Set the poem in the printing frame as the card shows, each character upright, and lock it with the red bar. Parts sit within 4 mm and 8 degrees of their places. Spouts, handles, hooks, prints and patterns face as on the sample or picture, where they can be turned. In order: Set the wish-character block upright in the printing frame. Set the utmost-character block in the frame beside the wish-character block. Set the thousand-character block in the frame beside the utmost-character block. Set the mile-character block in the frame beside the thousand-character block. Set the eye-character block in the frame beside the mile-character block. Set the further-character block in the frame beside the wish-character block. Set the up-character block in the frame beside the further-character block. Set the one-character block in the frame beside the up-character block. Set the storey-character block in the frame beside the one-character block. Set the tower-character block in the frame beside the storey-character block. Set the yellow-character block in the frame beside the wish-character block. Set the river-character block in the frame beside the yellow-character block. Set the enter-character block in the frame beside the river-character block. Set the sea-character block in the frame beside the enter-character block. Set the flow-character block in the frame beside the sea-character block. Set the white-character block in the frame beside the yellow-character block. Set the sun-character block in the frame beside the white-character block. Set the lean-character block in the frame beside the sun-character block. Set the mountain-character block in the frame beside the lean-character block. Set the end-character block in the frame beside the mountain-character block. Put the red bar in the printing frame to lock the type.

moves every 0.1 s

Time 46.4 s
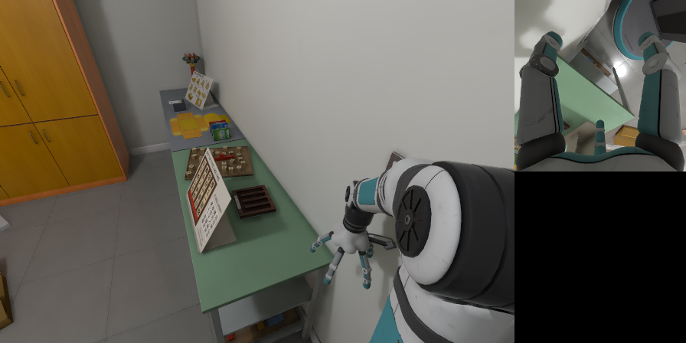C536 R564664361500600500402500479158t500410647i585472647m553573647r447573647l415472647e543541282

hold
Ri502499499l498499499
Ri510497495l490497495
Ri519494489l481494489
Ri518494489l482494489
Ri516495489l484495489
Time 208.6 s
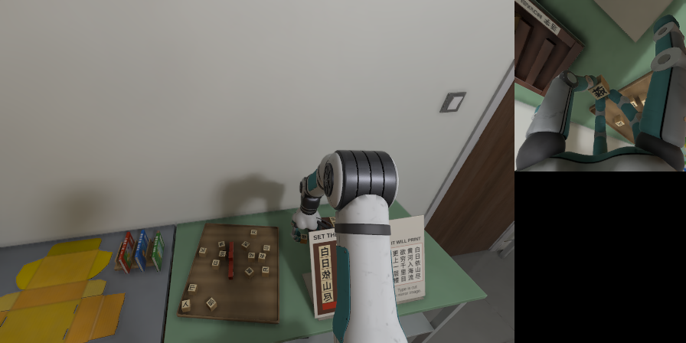C536 R549697409499600500400499509026t500478647i601467638m513517647r488516646l399467638e542567331

R565499518500491499500
R565499516500491499500
R565500514501492500500
R564501512501493500500
R562503510500493499500m498498499r500498500
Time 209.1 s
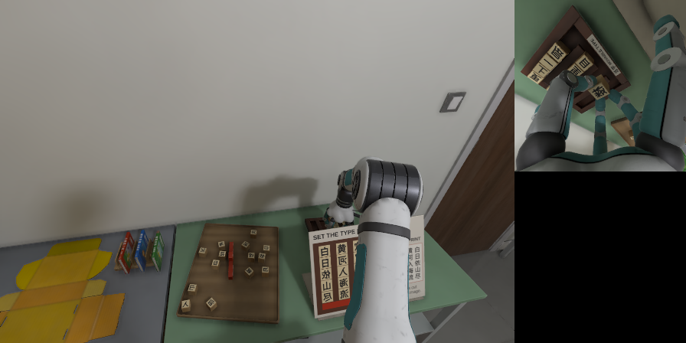C536 R580697417499600500400499495026t500478647i601467638m513517647r488516646l399467638e558576336

R553506507500494499500
R542509505501495499500
R529512503501497499500m499498499r501497499
R518515501
R507515500500499500500
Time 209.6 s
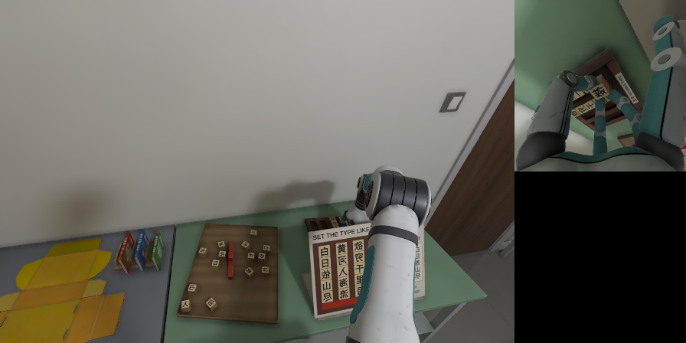C536 R600704420500600500401500487027t500478646i601467638m512518647r488517647l399467638e568586339

R502513500
R500511499
R499508499
R499504499
hold
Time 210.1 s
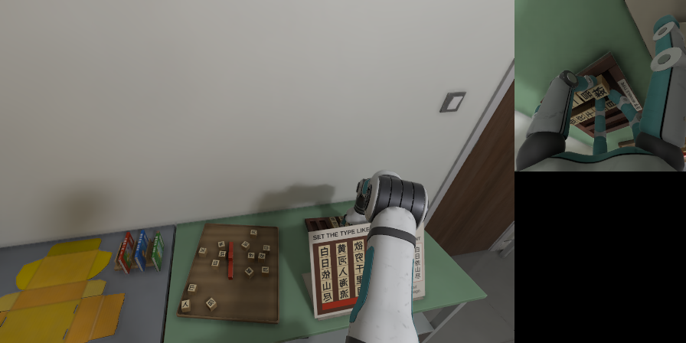C536 R601709420500600500401500487027t500478646i601467638m512518647r488517647l399467638e569589341

hold
R500499499
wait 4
R498498499
hold
hold
Rm500497499r502497498
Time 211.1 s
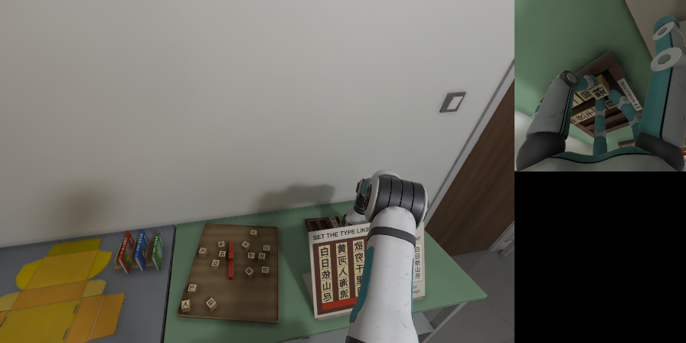C536 R600709420500600500401500487027t500478646i601467638m512518647r488517647l399467638e569589341

hold
hold
hold
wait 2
R499500498
R499502498500499500500
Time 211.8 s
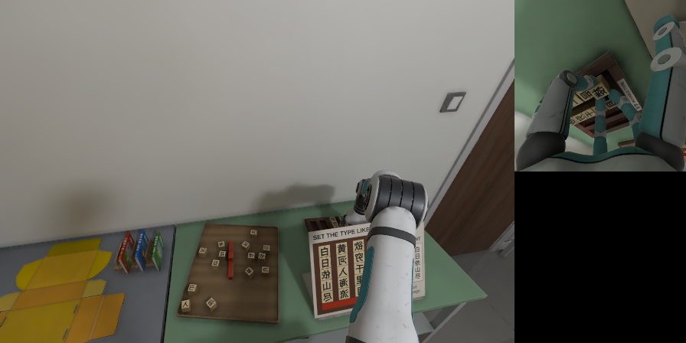C536 R600709419500600500401500487026t500478646i601467638m513517647r488517646l399467638e569589341

R499503499
R500504499
R500504499
R500504500
R499503501
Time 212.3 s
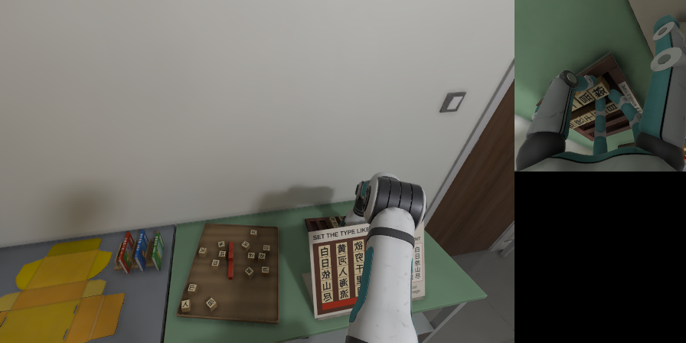C536 R600712420500600500401500486026t500478646i601467638m513517647r488517646l399467638e569591342

R499502502
hold
R499499500
R499499500
hold
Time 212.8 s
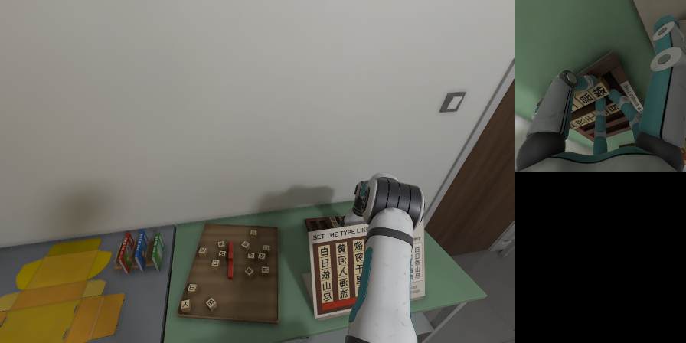C536 R600712421500600500401500486026t500478646i601467638m513517647r489516646l399467638e569592342

hold
hold
Rt500502499m499499499r500499499
R499498499t500501500m499500500r500501500
Rt500499500m500501500
Rm501501500r499501500
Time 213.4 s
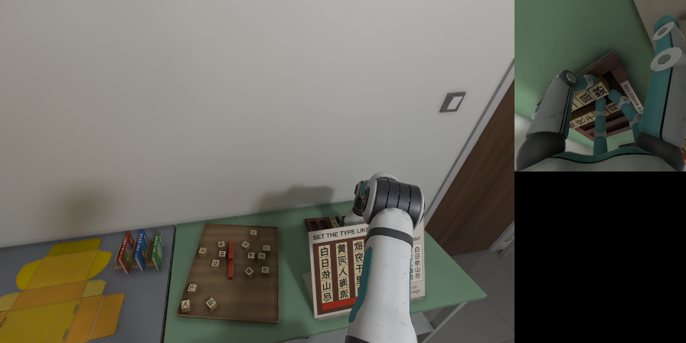C536 R600712421500600500401500486028t500476647i601467638m512518647r489516646l399467638e569592342

Rt500499499m502501500r499501500
R500497499t500499499m502501500r498502500
R500493499t500499500m501502500r498503501
R499487498t500498500i501500500m501502500l499500500
R494481497501499499500t500496500i506498496m502504500r497504500l494498496
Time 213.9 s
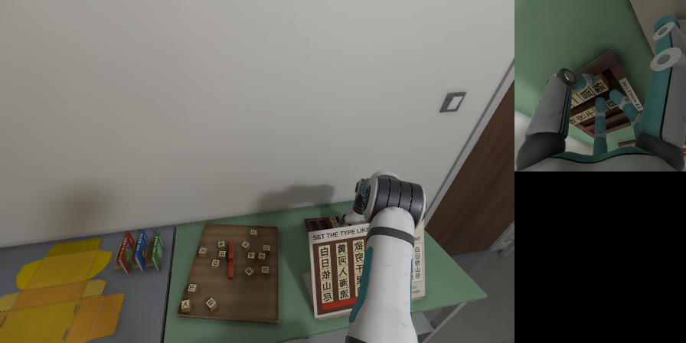C536 R600710420500600500401500486032t500475646i601467638m514520647r487519646l398467638e569590341

R487477496501498499500t500497500i508497494m502503500r497504500l492498494
R475477493500496500500i508498493l492498494
R464479490499493500500i506498495l494498495
R452483486500491500500l496499497
R443488483500490500500i503499498
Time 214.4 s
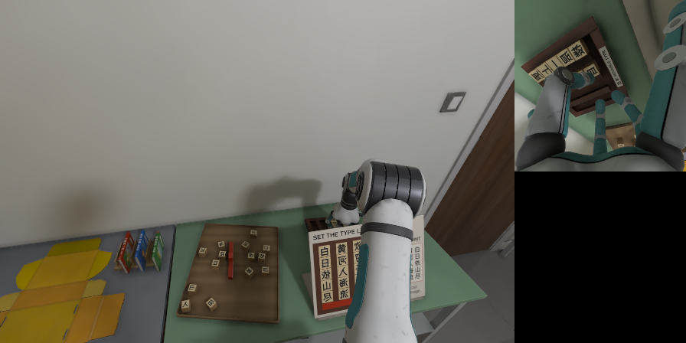C536 R582699416501600501403501475039t500472646i612463630m516523647r484523646l389464631e560577336

R437494480500489501500l498499498
R436497479500489501500
R436499478500489500500
R437499478499489500500
R437499477499489501500
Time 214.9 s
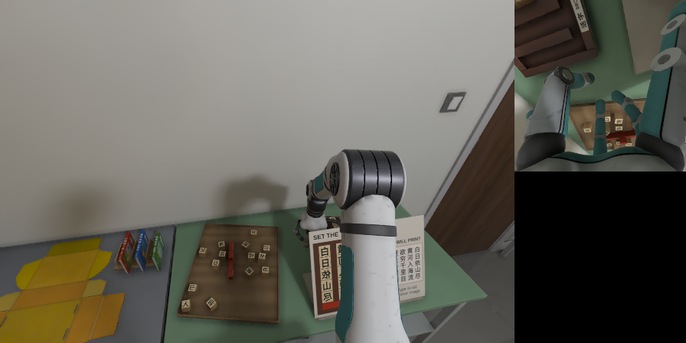C536 R548698405501600500410501456040t500472646i612463630m516523647r484523646l387463629e545566330

R437499477500489501500
R437500476500490501500
R438500476500490500500
R438501476500489500500
R439503476500489501500
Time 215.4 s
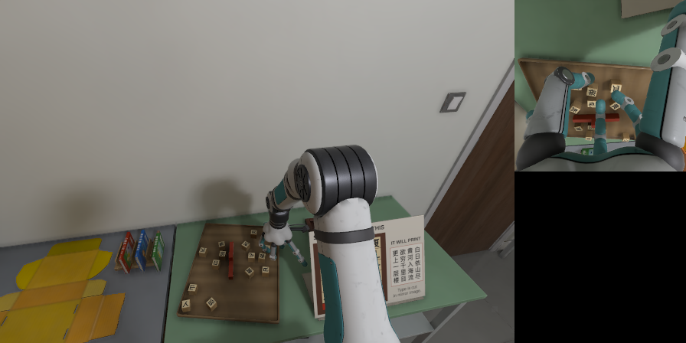C536 R514698392501600501421501439040t500472646i612463630m516523647r484523646l387463629e529561324

R444506477499491501500
R451510479499492501500
R462515484500493501500
R473517488500495501500
R485516493500497501500
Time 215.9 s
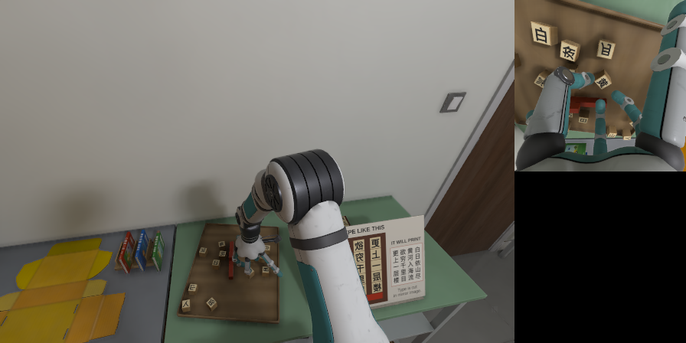C536 R493706383501600500429500429040t500472646i612463630m516523647r484523646l387463629e518563323

R494512497
R499507499
R500503499
hold
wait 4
R502499500
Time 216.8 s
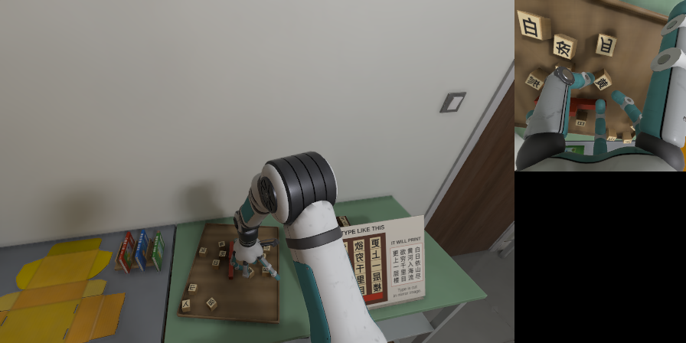C536 R492709383500600500430500429040t500472646i612463630m516523647r484523646l387463629e516565325

R503499500
hold
hold
hold
R501502498
R501505496500501500500
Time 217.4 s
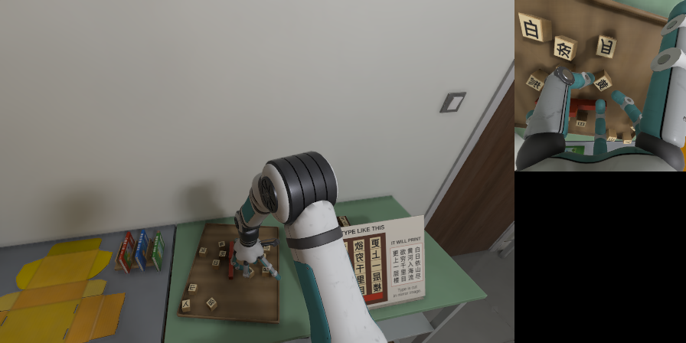C536 R492709383500600500430500429040t500472646i612463630m516523647r484523646l387463629e516565325

R500508496
R500510497500501500500
R501510498
R501508499t500501500m499498500r500499500
R501505499t500505500m497496500r502496500
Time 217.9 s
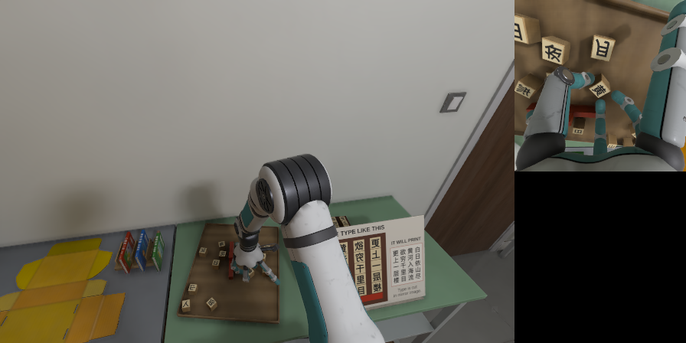C536 R492714382500600500429500430040t500472646i612463630m516523647r484523646l387463629e515568327

R501502499m497496500
Rt500505500m497496500r503496500
Rt500504500m498497500r503496500
Rt500501500m499499500r501500500l501501501
Ri499500500
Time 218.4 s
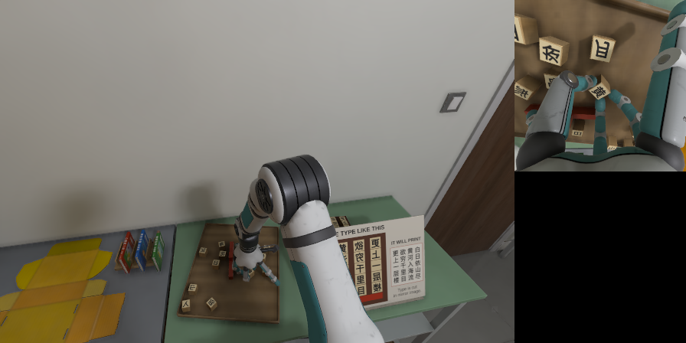C536 R492715382500600500429500430029t500478647i612463630m513518647r487519647l388464630e515569328

R501500500r500500499l502501501
Rt500502499m499498499r501499499l502501502
Ri502500498
Rr500499500l501500501
Rt500503499i503499497m499498499r501498500l502500501
Ri502499498m499497499l503501502
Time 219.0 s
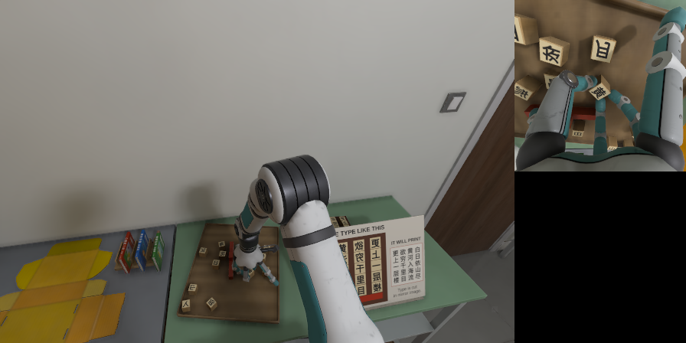C536 R492715382500600500429500430028t500478646i607465634m512518647r487518646l391465632e515569328

R501498499t500503499i501500499r501497499l505501504
R501496499i501500499
R501494499i501500499l504501503
R501489499l504501503
R501484499
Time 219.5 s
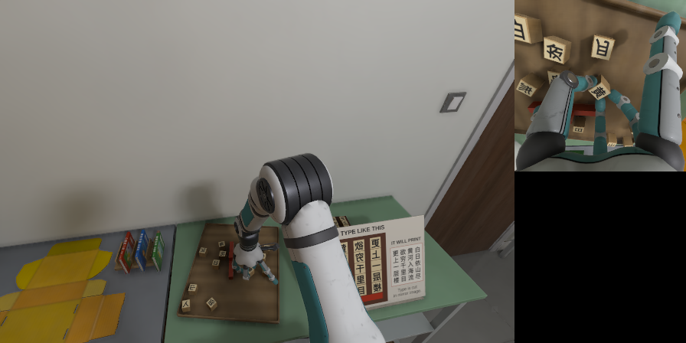C536 R492712382500600500429500430027t500478647i604466637m512517647r487518646l397466637e515567327

R501481499
R501482499
R501487499
R501492500
R501496500
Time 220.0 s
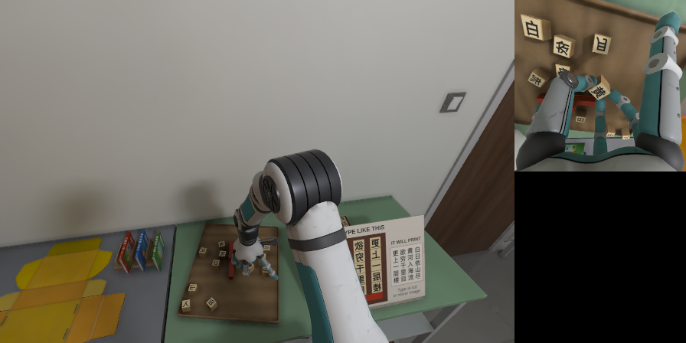C536 R492705382500600500429500430027t500478647i604466637m512517647r487518646l398466638e517563323

hold
hold
R502497500500501500500
R504495501500503500500
R507490504500508500500
R512486507500514500500
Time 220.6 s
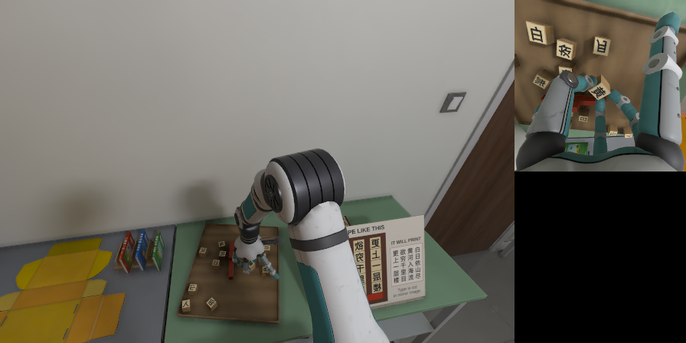C536 R493703383500600500425500434027t500478647i604466637m512517647r487518646l398466638e518562322

R518483511500522500500
R524484515500529500500
R528488519500534500500
R530493521500537500500
R531497521500539500500
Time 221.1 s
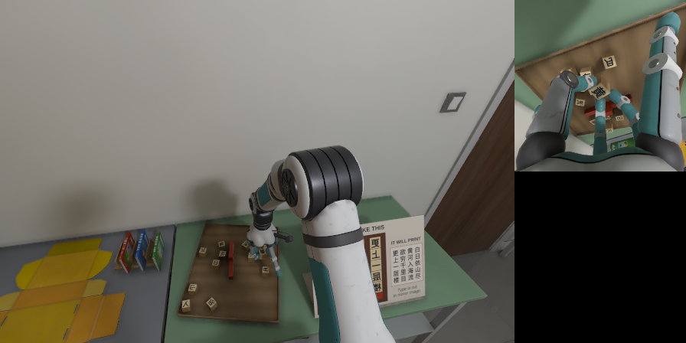C536 R505697392500600500402500482027t500478647i604466637m512517647r487518646l398466638e524561323

R531499522501540500500
R532499521500540500500
R532499521500539500500
R531499522501539500500
R531500521501540500500
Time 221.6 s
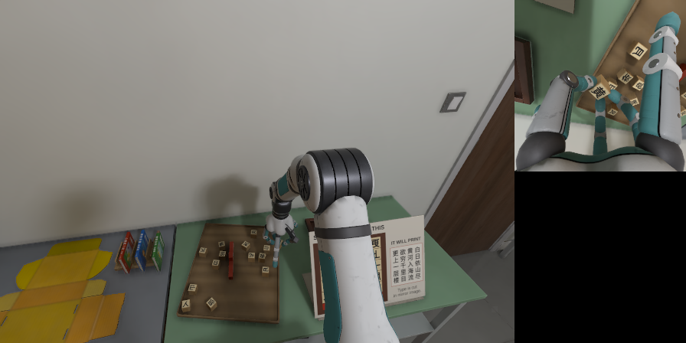C536 R520697402500600500412500547027t500478647i604466637m512517647r487518646l398466638e532565329

R531499521500540500500
R532499521500539500500
R532499522501539500500
R531499521501540500500
R531499521500540500500
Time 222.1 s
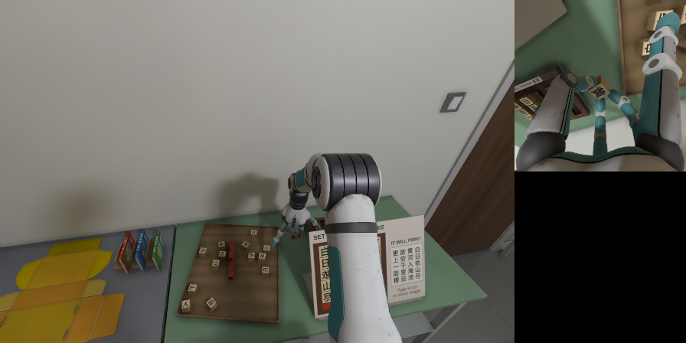C536 R538697415500600500473500596027t500478647i604466637m512517647r487518646l398466638e539571335

R531499521500540500500
R531499521500539500500
R531499521501539500500
R531499522501540500500
R531499521500540500500
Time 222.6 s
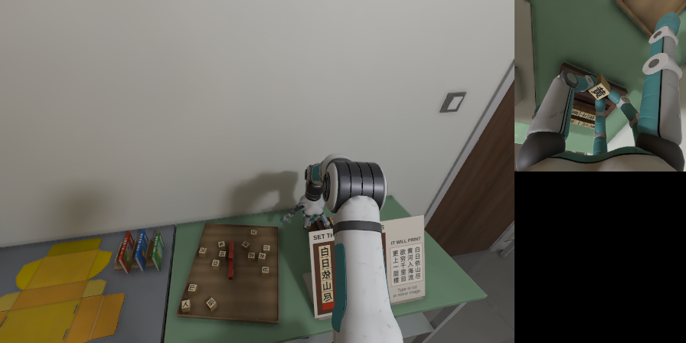C536 R554697427500600500545500589027t500478647i604467637m512517647r487518646l398466638e546580341

R530499521500540500500
R530499521501539500500
R530501521501538500500
R529503520500537500500
R525507516500532500500
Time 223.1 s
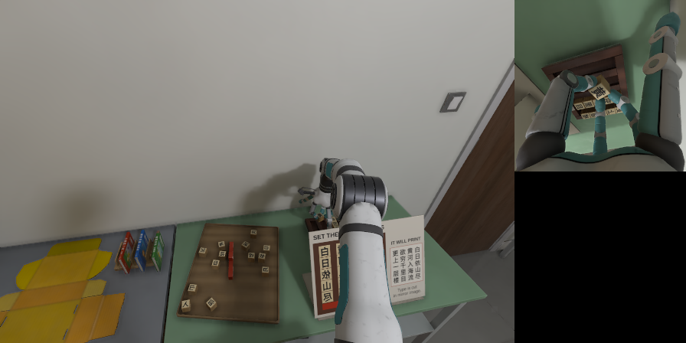C536 R570698439500600500593500538027t500478647i604467637m512517647r487518646l398466638e554593347

R520509513501526500500
R513512509501518500500
R508514505501510499500t500504498i503499498m500497499l501501500
R503515502500504499500
R501514500
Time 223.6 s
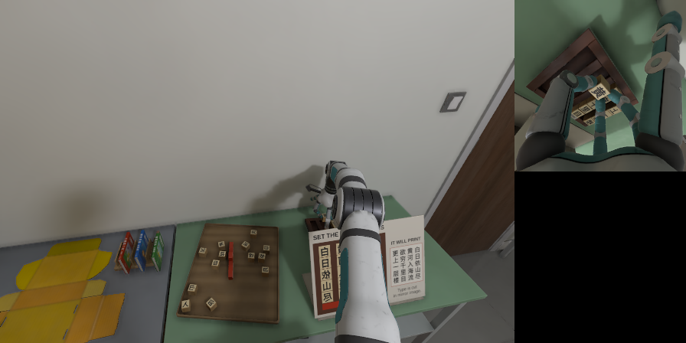C536 R577704443500600500600500509027t500478646i605466637m513517647r487518646l399467638e557604350

R500511499
R499507499501500500500
R499504499
hold
hold
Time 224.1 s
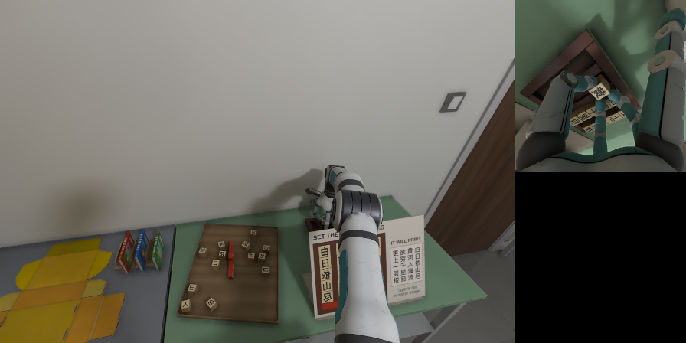C536 R577709444500600500600500509027t500478646i606466635m513517647r488518646l399467638e557606351

hold
hold
hold
R499499498
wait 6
R500499499500502500500
R500500500
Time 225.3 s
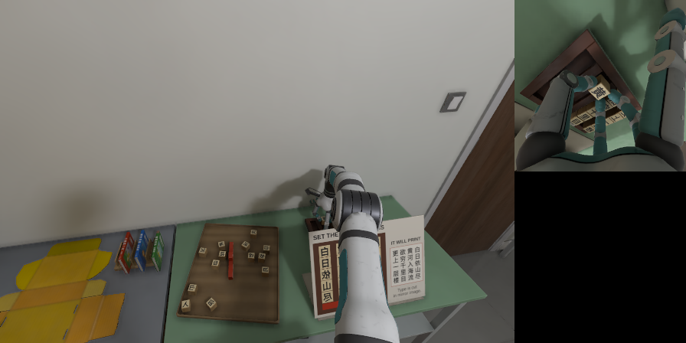C536 R576709443500600500600500508027t500478646i606466635m513517647r488518646l399467638e557606351

hold
R500501499
R500502499
R500503499500501500500
R500504499
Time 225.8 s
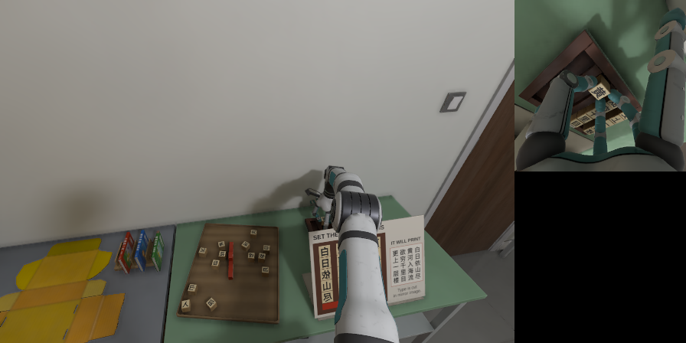C536 R577710444500600500600500507027t500478646i606466635m513517647r488518646l399467638e557608351

R500504500
R499503501
R499501502
hold
R500500500
